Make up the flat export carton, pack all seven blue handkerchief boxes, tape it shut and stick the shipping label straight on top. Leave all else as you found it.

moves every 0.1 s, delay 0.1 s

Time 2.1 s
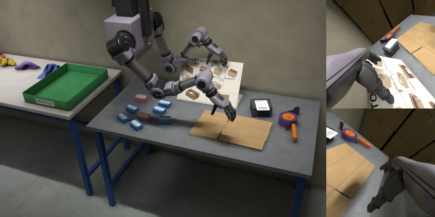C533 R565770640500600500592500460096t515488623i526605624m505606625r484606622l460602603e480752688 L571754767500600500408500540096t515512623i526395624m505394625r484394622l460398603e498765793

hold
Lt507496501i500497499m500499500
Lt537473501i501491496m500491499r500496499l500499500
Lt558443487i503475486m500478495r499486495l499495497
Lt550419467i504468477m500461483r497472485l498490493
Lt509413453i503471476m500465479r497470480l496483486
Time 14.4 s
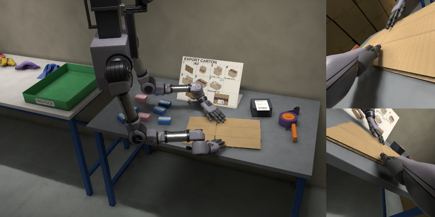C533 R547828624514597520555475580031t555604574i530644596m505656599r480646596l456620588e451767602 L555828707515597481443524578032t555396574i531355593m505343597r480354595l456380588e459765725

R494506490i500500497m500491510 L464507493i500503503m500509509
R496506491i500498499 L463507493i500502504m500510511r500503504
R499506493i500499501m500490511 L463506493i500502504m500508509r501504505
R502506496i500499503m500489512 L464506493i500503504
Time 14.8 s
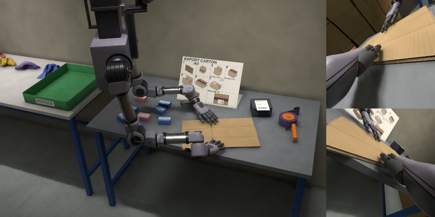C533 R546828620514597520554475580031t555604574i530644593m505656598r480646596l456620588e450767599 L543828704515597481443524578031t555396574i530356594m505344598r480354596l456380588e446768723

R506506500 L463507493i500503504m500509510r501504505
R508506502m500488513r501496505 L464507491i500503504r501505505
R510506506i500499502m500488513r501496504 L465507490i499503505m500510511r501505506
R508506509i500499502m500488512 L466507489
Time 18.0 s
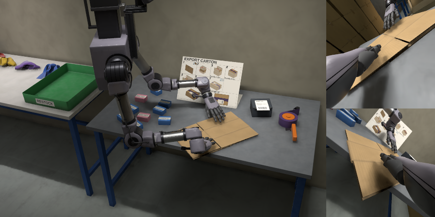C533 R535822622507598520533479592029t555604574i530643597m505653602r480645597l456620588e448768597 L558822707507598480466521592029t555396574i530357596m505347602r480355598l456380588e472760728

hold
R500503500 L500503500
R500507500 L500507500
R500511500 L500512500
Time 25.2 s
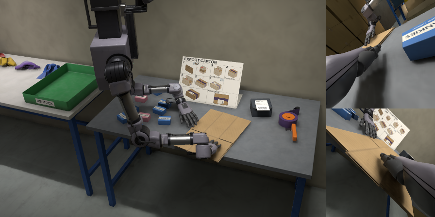C533 R542827621509597523532475591029t555604574i530642598m505654601r480644599l456620588e456766596 L516827704510597477465525590030t555396574i530357597m505345599r480354597l456378585e427768730

R495506501r500498503 L493505500m500511512r501505505
R495499501 L493498500504502502500m500512512r501505505
R495489500m500491509r500499501 L494489501r500504504
R495477500i500500499r500499501 L499475502m500510510r500503504
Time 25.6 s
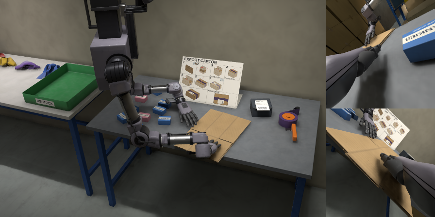C533 R542826621509597523533476591027t555604574i530641599m505651604r480642601l456620588e455766596 L515826704509597478465524590029t555396574i530357597m505348604r480358600l456378585e427768729

R498468500i500502498r500502498 L510464502m500508507r500499499
R500469501m500504497r500503496 L528464504m500497497r500497496
R500479500i500502499m500507493 L541475505m500492492r500500499
R498488500m500507493r500503496 L551487507m500491491r500496495
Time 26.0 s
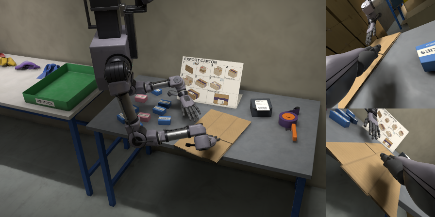C533 R541814621507598520533479592027t555604574i530643597m505650606r480641602l456620588e453767596 L524812706508598480466521592027t555396574i530357597m505352608r480360603l456378585e435768731

R497493500r500503496 L555494507
R497497501 L557499507m500497497
R498501501 L554504507
R498511501 L543514505
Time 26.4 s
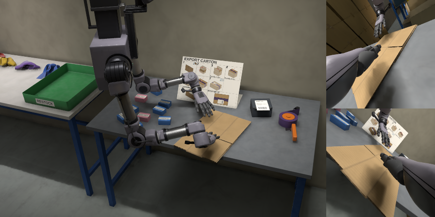C533 R540812621507598520533479592029t555604574i530643597m505654602r480642602l456620588e452767596 L544811709507598480466521592029t555396574i530357597m505347602r480359602l456378585e452766731

R498521500 L529522504
R498524500l500499500 L514526502
R499521500 L505522501
R500512500 L500513500
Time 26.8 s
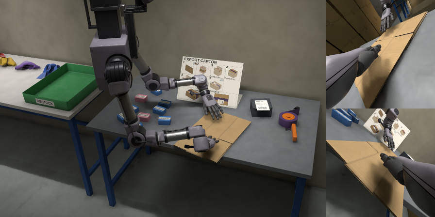C533 R539820621507598520533479592029t555604574i530643597m505654602r480642602l456619589e452767597 L555820710507598480466521592030t555396574i530357597m505346601r480359602l456378585e468762730

Rl499504495
hold
hold
R500503500 L500503500
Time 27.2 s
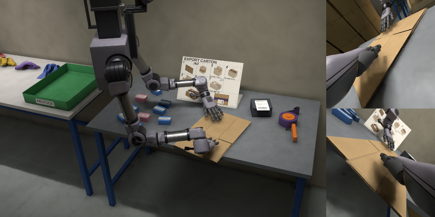C533 R539822621507598520533479592029t555604574i530643597m505654602r480642602l456620589e452767597 L554822710508598480466521592030t555396574i530357597m505346601r480358602l456378585e469762730

R500506500 L500506500
R500511501 L500511499
R500514500 L499514500
R501515498 L494514500
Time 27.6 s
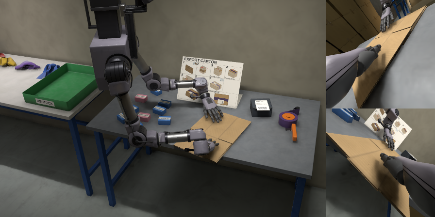C533 R539825621507598520533479592029t555604574i530643597m505654602r480642602l456620588e453767598 L555825710507598480466521592030t555396574i530357597m505346601r480358601l456378585e469761730

R501512496m500501499 L488513501r500498497
R502510494i500497503m500500499r500501498 L479511500m500502502r500503502
R502508493i500497503m500499501r500501499 L471509499r500500499
R501506492i500497502m500498502r500500499 L465508498i500502502m500503504r500503503
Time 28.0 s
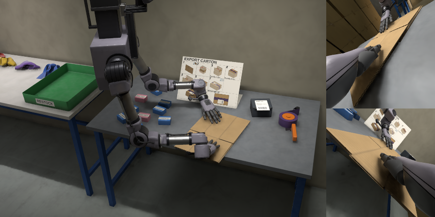C533 R541828620509597523532476592031t555604574i530644596m505656599r480646597l456620588e455766596 L550827710510597478465524591032t555396574i530355595m505344598r480355597l456378585e463764731

R500506492i500499501m500496504r500500499 L464507498i500502503r500500499
R500505493r500500499 L465507497r500504503
R501505495m500496504r500500499 L465507496i500503504m500505506r500501499
R501505496i500498502m500496504r500499500 L466506494i500503503m500506507r500504503
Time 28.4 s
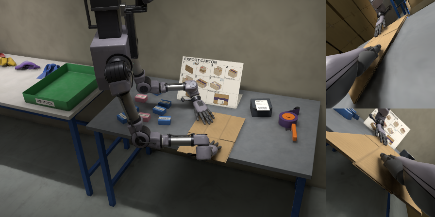C533 R543828618509597523532476592031t555604574i530645595m505656599r480646596l456620588e457766594 L539827708510597478465524590032t555396574i531355595m505343598r480354596l456378585e453766731

R500505497m500495504r500499499 L466506493m500507508r500501499
R500506498i500498502m500495504r500500498 L466507492i500503504m500507508r500503501
R499506499m500496503r500501496 L467507492i499504505m500507509r500502500
R500505501m500494505r500500498 L468506491m500508509r500500497
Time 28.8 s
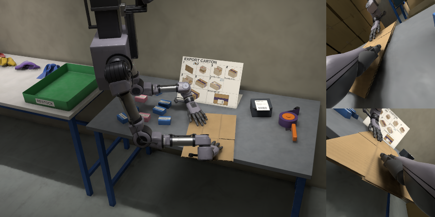C533 R544828617508597523532476592032t555604574i531645595m505656597r480646594l456620588e459765594 L528828705510597478465524590032t555396574i531355595m505344598r480354596l456378585e441768729

R500504502m500493507r500498501 L470506491m500508509r500497494
Rr500498503 L476506492m500507508r500499498
Rm500493508r500498504l500499500 L483506495m500508509r500498499
R498504500i499497504m500493509r500499503 L488506497m500509510r500502506
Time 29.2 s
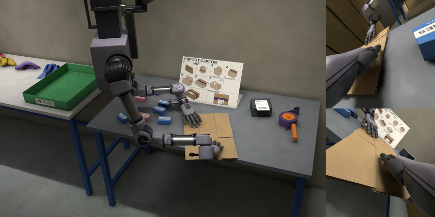C533 R545828618508597523532476592031t555604574i531645594m505656597r480645594l456620588e460765595 L520828701510597477465524590031t555396574i530356596m505344599r480353592l456378585e432769727

Ri499496505r500499503
Rm500493509l499504495 Li499504504m500510511
Ri499496505m500493509r500498503l499505494 Lm500510511r500501500
R497504499m500492509l499504495 L494505501i499505505m500511511r500501501
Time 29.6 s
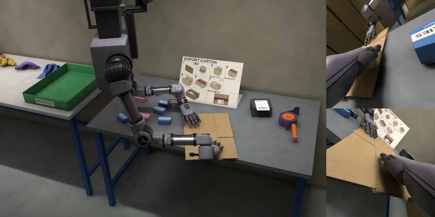C533 R545828618508597523532476592030t555604574i530644596m505655599r480646597l456619589e460765595 L519827701509597477464525590031t555396574i530356596m505345600r480354596l456378585e431769726

R497498499i499496505m500493508 L494499501m500511511r500501501
R497489499m500492508l500499500 L494490501504502502500m500511511
R497476498497503504500m500492508 L496476501503500504500m500510510r500501500
R498466497500505506500i500500499m500495505r500501499l499503496 L501465500501498506500i500499499r500498497
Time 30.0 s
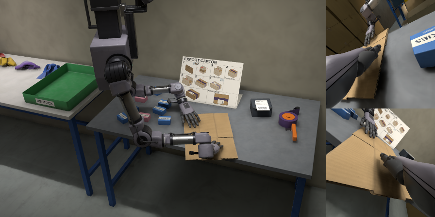C533 R545825618507597521533478592026t555604574i530640600m505649606r480644599l457619590e459765595 L518824701508597478465523591025t555396574i530361601m505352607r480357600l456378585e430769726

R500468493503511510500i500502497m500503497l499504495 L510464498499493510500i500496497m500497498
R500475489505516514500i500503497m500506494 L515469497496488514500i500496496m500492492
R499484487507521518500i500502498m500505495 L518476496494485518500m500492492
R498488486508523520500i500501499m500503497 L520480496493483521500i500498498
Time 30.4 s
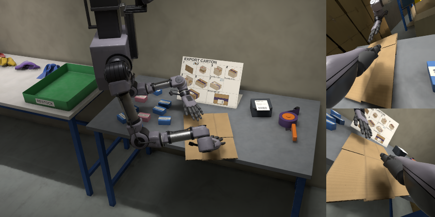C533 R544812614494596526555481581028t555604574i530643597m505652603r480645598l456620589e456765590 L522810700493596473448519583028t555396574i530358599m505349604r480358601l456378585e435769726

R499490486509524521500 L523483496493482522500i500498497
R501489486509524520500 L523484495493482521500m500499499
R501488487510525520500 L523484495493481522500
R501488487511524520500 L523485496493481521500
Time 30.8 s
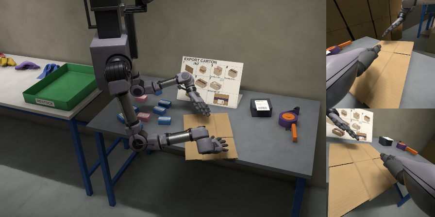C533 R543808610480589541581492559029t555604574i530643597m505653602r480645598l456620589e455764584 L529803698475589461427509567029t555396574i530359600m505346602r480358601l456378585e444768726

R502488487511524520500 L524485496493482521500
R503487487511524519500 L524486496493482521500
R504486487511524519500 L526487496494482522500
R504486487512523519500 L526488496494482522500
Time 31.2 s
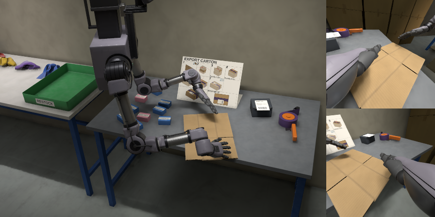C533 R544802605474575561595510528029t555604574i530643597m505653602r480645598l456620588e453762577 L539796696462574444412490546029t555396574i530359600m505346602r480358601l456378585e455767726

R505486487512524519500 L526488496494482521500
R506485487513524519500 L527488497494481521500
R506485487513524519500 L526488497494481522500
R507485486513523519500 L527488497494481522500
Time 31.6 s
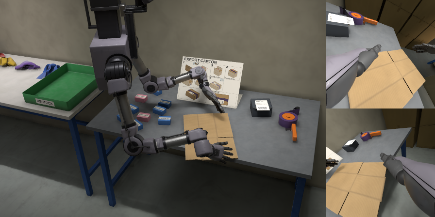C533 R546795601480556581594535499029t555604574i530643597m505653602r480645598l456620588e451759571 L550791694459555427410464524029t555396574i530359600m505346602r480358601l456378585e465763726

R507485485514523519500 L528488497494482521500
R507485485514523518500 L528488498494482521500
R507486486514523518500 L527487499494482522500
R507486485514523519500 L527487499494481522500
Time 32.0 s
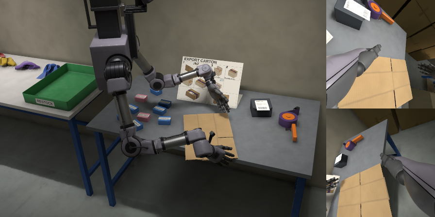C533 R551787594499534594574563478029t555604574i530643597m505653602r480645598l456620588e449755563 L563784692467533411423436505029t555396574i530359600m505346602r480357601l456378585e478758726

R507486484515524519500 L528487500495481523500
R507486484515523518500 L528488499495482522500
R506487485515522517500 L527487500495482522500
R506488486513520516500 L523489500495484519500
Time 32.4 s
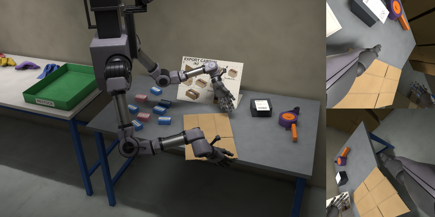C533 R555781588524517596546585473029t555604574i530643597m505653602r480645598l456620588e448751557 L575778692484517403448415494029t555396574i530359600m505346602r480357601l456378585e487752726

R504492489511515513500 L517491501497488515500
R503494493508510508500 L512494500498491510500
R501497497504505504500 L506496500499495505500
R500499499
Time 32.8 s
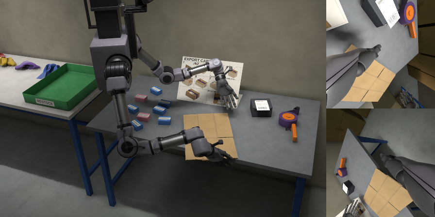C533 R557778585537510592530593477029t555604574i530643597m505653602r480645598l456620588e447749554 L581775692495511401463408492029t555396574i530359600m505346602r480357601l456378585e491749726

hold
hold
B499500501
B492499511
B480497528
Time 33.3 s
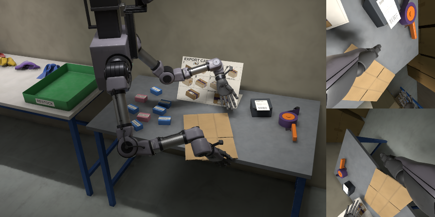C533 R557778585537511592530593478029t555604574i530643597m505653602r480645598l456620588e447749554 L580775693495511401463407492029t555396574i530359600m505346602r480357600l456378585e489749726

B468494546
B461491556
Rl500499500 B462491554
B468493545
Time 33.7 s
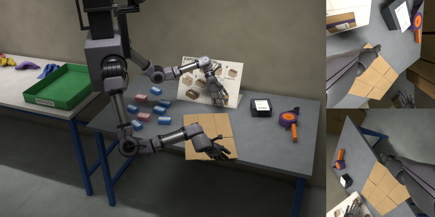C533 R553778598527510596532593481029t555604574i530643597m505653602r480645598l456620588e448749554 L565775707506511401464407488029t555396574i530359600m505346602r480357600l456378585e473749730

B481496527
Rl499504495
hold
hold
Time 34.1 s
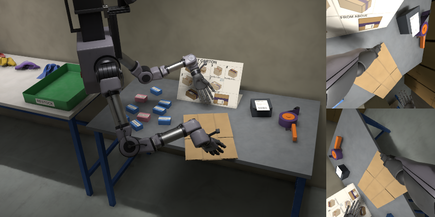C533 R549778607518510598533593484029t555604574i530643597m505653602r480645598l457619590e449749554 L552775717515511402465407485029t555396574i530359600m505346602r480357600l456378585e457749731

hold
hold
hold
hold
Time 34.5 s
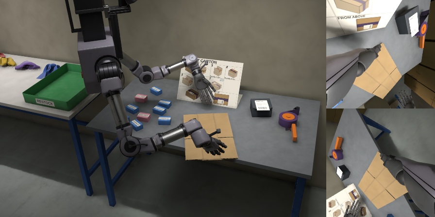C533 R550778606518511598533593484029t555604574i530643597m505653602r480645598l456620588e449749554 L552775717515511402465407485029t555396574i530359600m505346602r480357600l456378585e458749731

R500503500 L500503501
R499506500 L499506501
R499507501 L498508501
R499506501 L498508501
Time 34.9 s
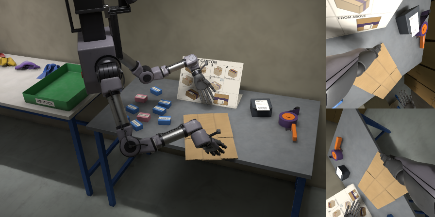C533 R550779606518510598533593484029t555604574i530643597m505653602r480645598l456620588e449750555 L552776717515511402465407485029t555396574i530359600m505346602r480357600l456378585e458749732

R500504500 L499505501
R500502500
hold
hold
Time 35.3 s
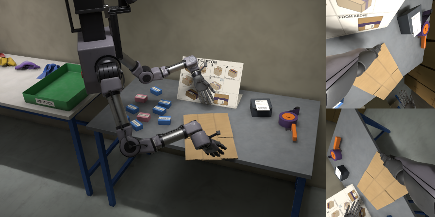C533 R550781607518510598533593484029t555604574i530643597m505653602r480645598l456620588e448750556 L552778717515511402465407485029t555396574i530359600m505346602r480357600l456378585e457749732

R500506501 L500506499
R500512501 L500512498
R500520503 L500520498
R500525503 L500525497
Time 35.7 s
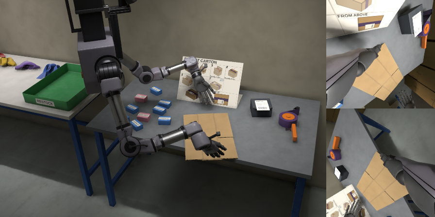C533 R550783607518510598533593484029t555604574i530643597m505653602r480645598l456620588e448751557 L552781717515511402465407485029t555396574i530359600m505346602r480357600l456378585e457749731

R500527504 L499527496
R500525505 L499525495
R500517507 L500518493
R501509510 L500509491
